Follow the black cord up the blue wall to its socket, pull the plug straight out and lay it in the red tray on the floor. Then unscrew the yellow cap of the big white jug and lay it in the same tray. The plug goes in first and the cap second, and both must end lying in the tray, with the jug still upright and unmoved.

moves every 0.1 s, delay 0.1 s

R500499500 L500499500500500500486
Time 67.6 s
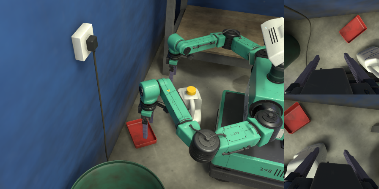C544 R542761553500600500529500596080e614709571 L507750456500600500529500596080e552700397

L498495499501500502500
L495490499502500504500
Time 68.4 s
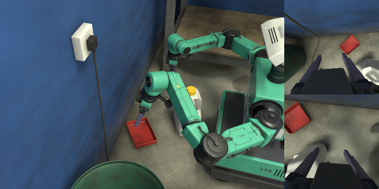C544 R542761553500600500529500596080e613709571 L494722453466593515528495596066e556694389

L480436492510497521500e510488487
L483435491510497521500e510490488
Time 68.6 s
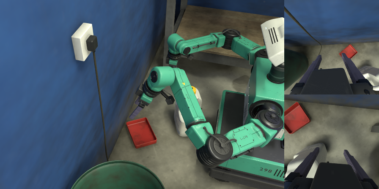C544 R542761553500600500529500596080e613709571 L490709452452585521527492596066e558691386

L485435489510498521500
L487434489509498521500
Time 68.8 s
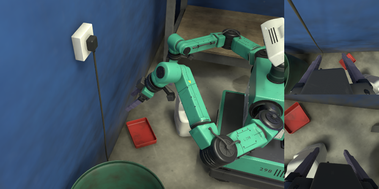C544 R542761553500600500529500596080e613709571 L487695450439575526526489596066e560690383

L488434488508498521500
L489433487508498521500
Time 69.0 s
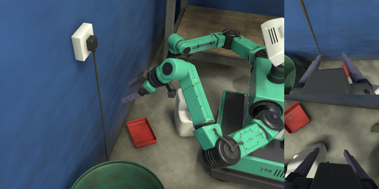C544 R542761553500600500529500596080e613709571 L484680447428563529527487595066e561689382

L490433486507498521500
L491433485506498522500e505494496
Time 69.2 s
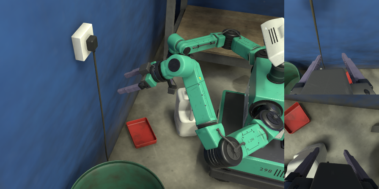C544 R542761553500600500529500596080e613709571 L482666444419550531528486595066e562687382

L491433485505499523500e505492497
L491433483503499524500
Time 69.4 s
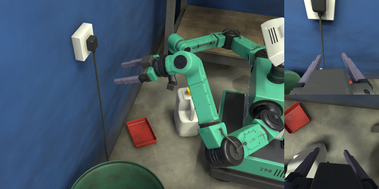C544 R542761553500600500529500596080e613709571 L480652441412535532529487595066e563685381

L491438484500498524500
L492444484498498523500
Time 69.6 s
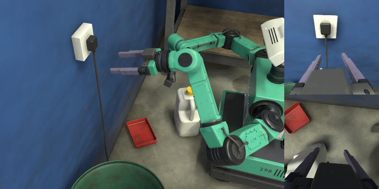C544 R542761553500600500529500596080e613709571 L478638437407519531530491595066e563684382

L493456487498498519500
L495471491498498513500
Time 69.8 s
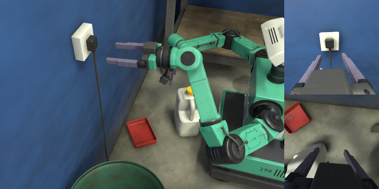C544 R542761553500600500529500596080e613709571 L476628434405506530530497596066e563684382

L497485496499499508500
hold
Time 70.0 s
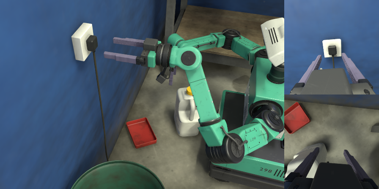C544 R542761553500600500529500596080e613709571 L476625433404501529529500596066e563684383

hold
hold
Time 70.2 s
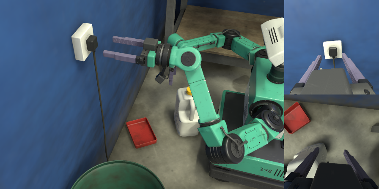C544 R542761553500600500529500596080e613709571 L475625433404500529529500596066e563684382

L497501502500500500488
L492502505
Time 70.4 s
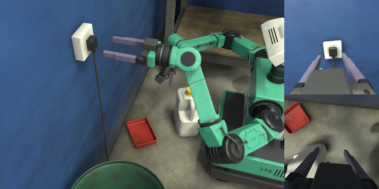C544 R542761553500600500529500596080e613709571 L475625433404500529529500596066e562684383

L484503508
L479503510
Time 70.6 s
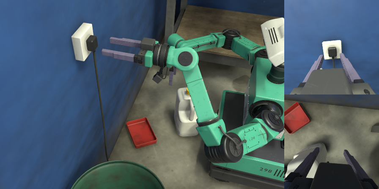C544 R542761553500600500529500596080e613709571 L472626435404500529529500596054e561684385

L478502509
L480501507e494495512
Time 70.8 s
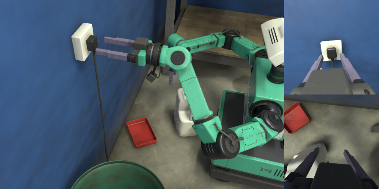C544 R542761553500600500529500596080e613709571 L467626437404500529529500596054e559683388

L484500505
L490498504
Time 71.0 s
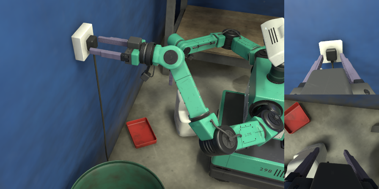C544 R542761553500600500529500596080e613709571 L463627438404500529529500596054e558682390

L495499502
hold
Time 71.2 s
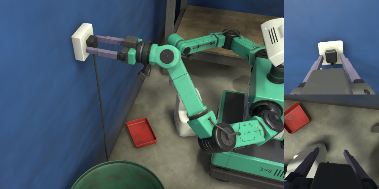C544 R542761553500600500529500596080e613709571 L461627439404500529529500596054e558682391

hold
L501499500500500500460
L501499500500500500460
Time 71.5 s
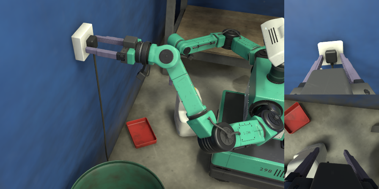C544 R542761553500600500529500596080e613709571 L461627439404500529529500596054e558682391

L501499500500500500460
L501499500500500500464
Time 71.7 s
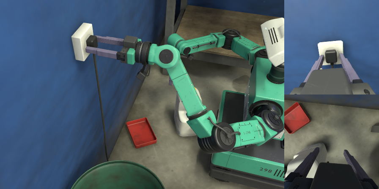C544 R542761553500600500529500596080e613709571 L461627439404500529529500596035e558682391

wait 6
L502498500
hold
hold
L506497499
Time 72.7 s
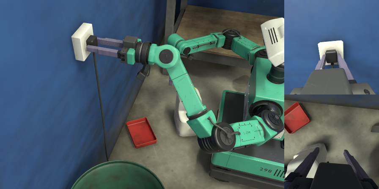C544 R542761553500600500529500596080e613709571 L461627439404500529529500596035e558682391

L510497498
L516497497
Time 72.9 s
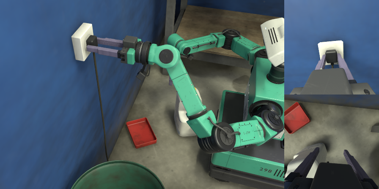C544 R542761553500600500529500596080e613709571 L461627439404500528528500596035e558682391

L521497495
L525498494
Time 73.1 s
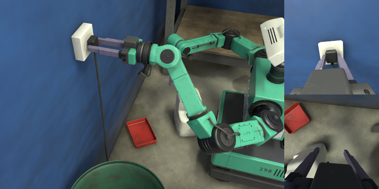C544 R542761553500600500529500596080e613709571 L464627438404500528528500596035e559682389

L523498494
L516500495
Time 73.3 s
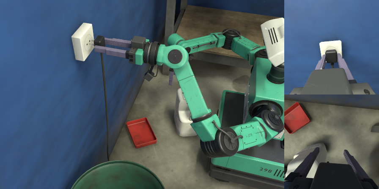C544 R542760553500600500529500596080e614709571 L469626437404500529529500596035e561684385

L512499496
L507499498
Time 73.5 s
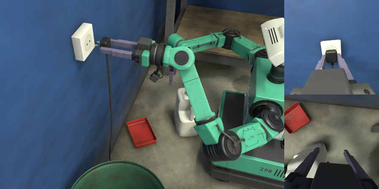C544 R542761553500600500529500596080e613709571 L472626436404500529529500596035e562684384

hold
hold
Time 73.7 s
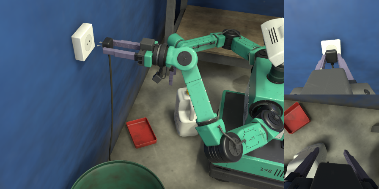C544 R542761553500600500529500596080e613709571 L474626435404500529529500596035e562684384

hold
hold
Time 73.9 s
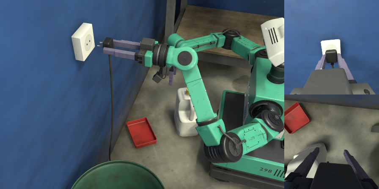C544 R542761553500600500529500596080e613709571 L473626435404500529529500596035e562684384

L504504499499501498500
L509512498498502496500
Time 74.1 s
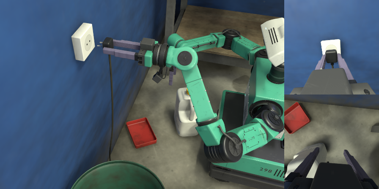C544 R542761553500600500529500596080e613709571 L474627435404501529529500596035e562684383

L516524496497503492500
L522536495495504487500
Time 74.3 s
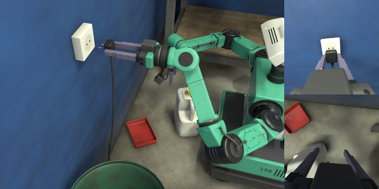C544 R542761553500600500529500596080e613709571 L476630435405505530530501595035e564686380

L527547493492504483500e517506480
L530555491490505480500e519505480
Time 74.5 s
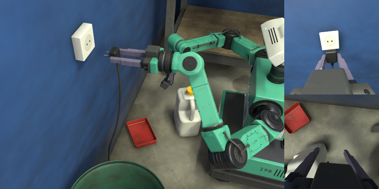C544 R542761553500600500529500596080e613709571 L481639433407515533533501594035e567687376

L532558490488505478500
L532560490487505477500
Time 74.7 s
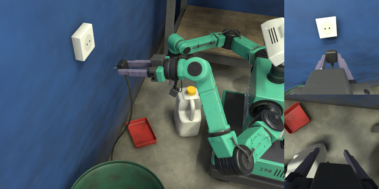C544 R542761553500600500529500596080e613709571 L487651431411531534537504593035e572689372

L531560490487505477500
L530560489487505477500
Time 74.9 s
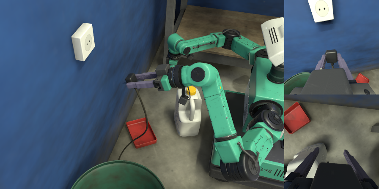C544 R542761553500600500529500596080e613709571 L494664429418548533540506591035e575691369

L530560489487505478500
L530560489487506478500
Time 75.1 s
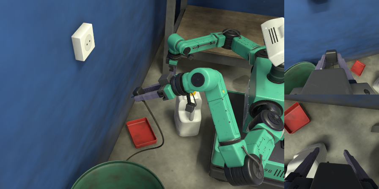C544 R542761553500600500529500596080e613709571 L500677427428563530545508589035e577692367

L529561490487506478500
L528560491487506479500
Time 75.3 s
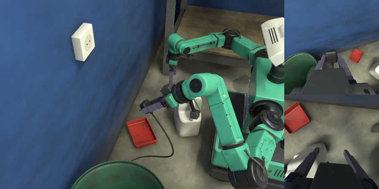C544 R542761553500600500529500596080e613709571 L506690424440575527550509586035e579694366

L527560492488506480500
L526560492489506480500
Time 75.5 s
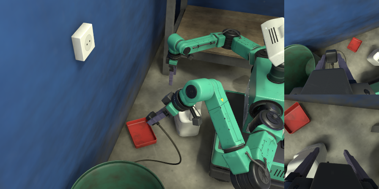C544 R542761553500600500529500596080e613709571 L512703423453586522555509583035e581695364

L525559494490505481500
L524559496491505482500
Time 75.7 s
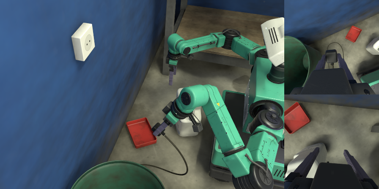C544 R542761553500600500529500596080e613709571 L517716421467593516560507580035e582697364

L523559497492505484500
L521558498493506485500
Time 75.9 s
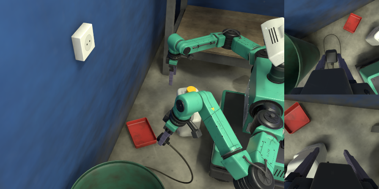C544 R542761553500600500529500596080e613709571 L522729420479597511563505577035e583698363

L519558500494505486500
L517558503495505487500
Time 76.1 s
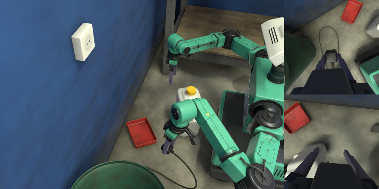C544 R542761553500600500529500596080e613709571 L527742420491599507567501574035e582700364

L513557509497504490500
Re499500500 L508554517498504493500e483507510
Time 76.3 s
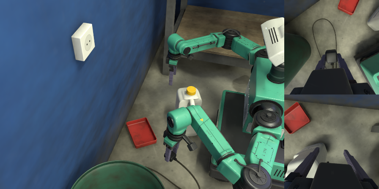C544 R542761553500600500529500596080e613709571 L530755421500600503569497572035e580702365

L497545530500503497500
L485533542501501502500
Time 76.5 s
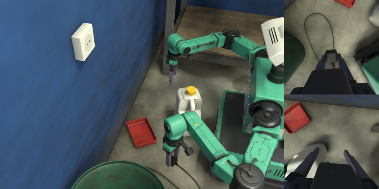C544 R542761553500600500529500596080e613709571 L531766425506600502571495570035e574703368

L478524551502500505500
L473517555503500507500
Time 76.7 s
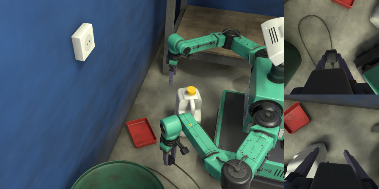C544 R542761553500600500529500596080e613709571 L528773435505600502571495570035e566706375

L472514555503500507500e468509539
L472513555503500507500e472508541
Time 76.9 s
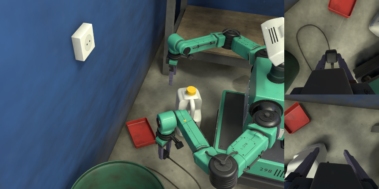C544 R542761553500600500529500596080e613709571 L522777447501600504572497569035e559709384

L471512556504500508500e475509545
L471512556504499508500
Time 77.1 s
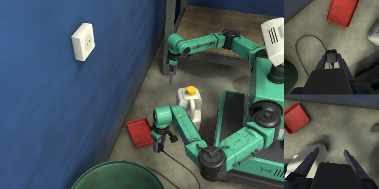C544 R542761553500600500529500596080e613709571 L517780458497600506572498569035e554711393

L471512556503499508500
L472512555503500508500
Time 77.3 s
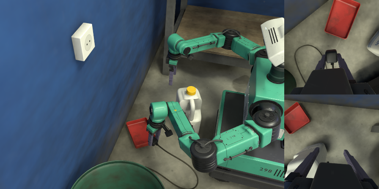C544 R542761553500600500529500596080e613709571 L511784470492599507572500570035e551713404

L475510550503500507500
L478508542503500506500
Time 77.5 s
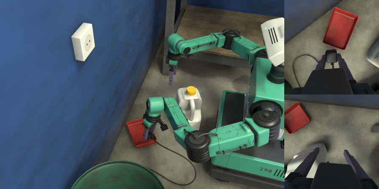C544 R542761553500600500529500596080e613709571 L506787481488599509572502569035e549715415

L483504530503499505500
L489501519502499504500
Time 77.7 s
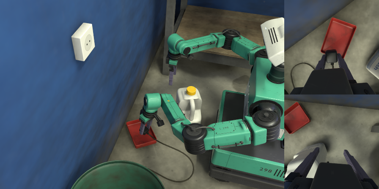C544 R542761553500600500529500596080e613709571 L502789489485598510572504570035e549717422

L494499509
hold
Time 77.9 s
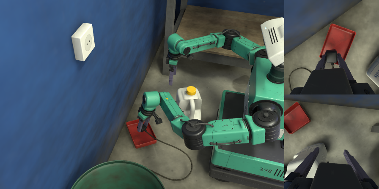C544 R542761553500600500529500596080e613709571 L500790493483598511571505570035e550717424

hold
hold
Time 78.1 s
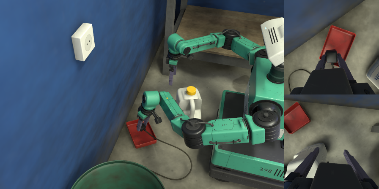C544 R542761553500600500529500596080e613709571 L500790493482598511571505570035e550717424

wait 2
L499498500
hold
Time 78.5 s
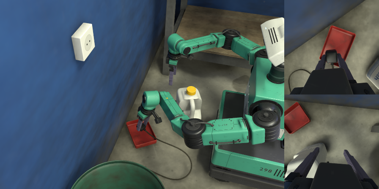C544 R542761553500600500529500596080e613709571 L499790493482598511571505570035e550717424

hold
hold
L500504499
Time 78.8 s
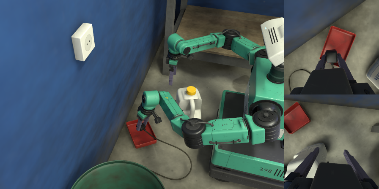C544 R542761553500600500529500596080e613709571 L499789493482598511571505570035e550717424

L501511499500501500500
L501519500
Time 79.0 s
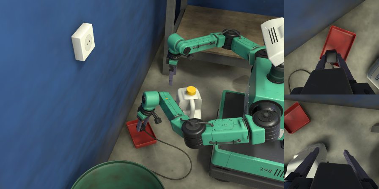C544 R542761553500600500529500596080e613709571 L499792492483598511571505570035e550718425

L501523500
L501525499
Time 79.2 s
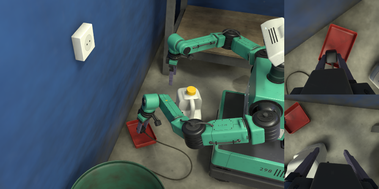C544 R542761553500600500529500596080e613709571 L499797493483598511571505570035e551720426

L500523500e505508506
L500518500e503505507
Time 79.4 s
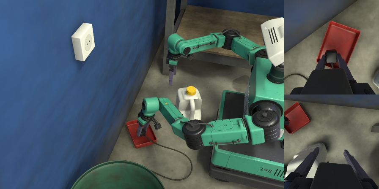C544 R542761553500600500529500596080e613709571 L500802493483598511572505570035e552722428

L500513500501500500519
hold
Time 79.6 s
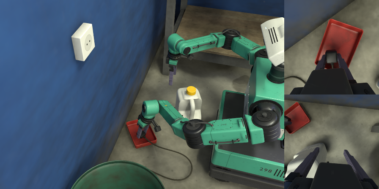C544 R542761553500600500529500596080e613709571 L499805493483598512571504570041e552723429

L500502499
L500499499500500501500
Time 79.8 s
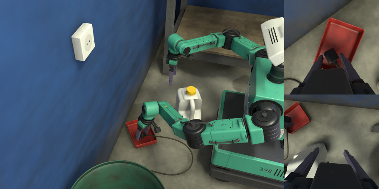C544 R542761553500600500529500596080e613709571 L499806493483598512571504570054e552724429

hold
hold
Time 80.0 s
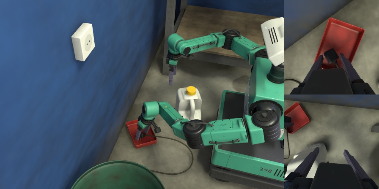C544 R542761553500600500529500596080e613709571 L500806492482598512571505570054e552724429

L500499500
hold
